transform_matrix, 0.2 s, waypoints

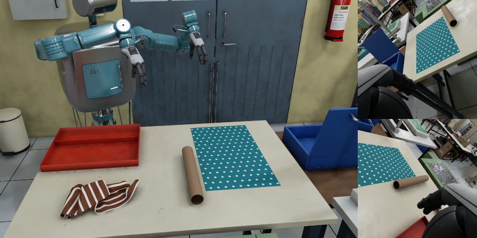R 508 61 245, 0 0 -100, 100 0 0, 96, tips 15 -12 123, 21 106 124, 4 106 125. L 341 453 232, 0 0 -100, -100 0 0, 96, tips 15 12 123, 21 -106 124, 4 -106 125. Base. Camera 1670 -365 685, -78 42 -46, 48 88 -2
right matrix: 0.000 1.000 0.000 0.508 1.000 0.000 0.001 0.061 0.001 0.000 -1.000 0.245; gripper: 0.096; thumb: 0.015 -0.012 0.123; index: 0.021 0.106 0.124; middle: 0.004 0.106 0.125
left matrix: -0.001 -1.000 -0.001 0.341 -1.000 0.001 -0.001 0.453 0.001 0.001 -1.000 0.232; gripper: 0.096; thumb: 0.015 0.012 0.123; index: 0.021 -0.106 0.124; middle: 0.004 -0.106 0.125
base: 0.000 0.000 0.000

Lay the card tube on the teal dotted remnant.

right matrix: 0.001 1.000 0.000 0.508 1.000 -0.001 0.000 0.060 0.000 0.000 -1.000 0.245
left matrix: 0.000 -1.000 0.000 0.342 -1.000 0.000 -0.001 0.453 0.001 0.000 -1.000 0.232
base: 0.029 0.059 -0.045
